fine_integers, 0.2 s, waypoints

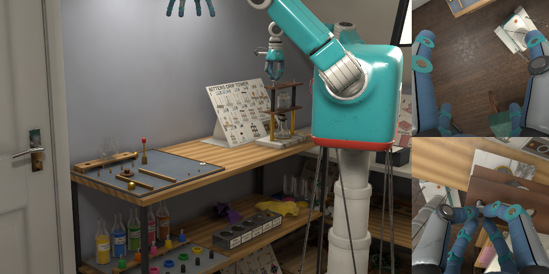R 416 -523 1174, 1 -1 -100, -76 -64 0, 12, tips 0 -11 121, 13 0 122, 0 14 122, -14 0 122. L 503 239 1466, 0 0 -100, 0 -100 0, 126, tips 0 73 123, 73 0 123, 0 -73 123, -73 0 123. Base. Camera -157 1844 1493, 34 -91 -24, -93 -36 0
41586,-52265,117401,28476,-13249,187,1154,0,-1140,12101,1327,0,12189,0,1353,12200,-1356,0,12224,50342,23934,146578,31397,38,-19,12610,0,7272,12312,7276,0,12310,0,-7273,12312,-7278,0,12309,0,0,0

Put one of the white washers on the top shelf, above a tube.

41764,-52230,116962,28467,-13250,-25,0,0,-640,11814,231,0,11594,0,262,11604,-162,0,11622,50334,23980,146602,31396,42,-24,12610,0,7273,12311,7281,0,12308,0,-7280,12308,-7280,0,12308,-1,1,-2
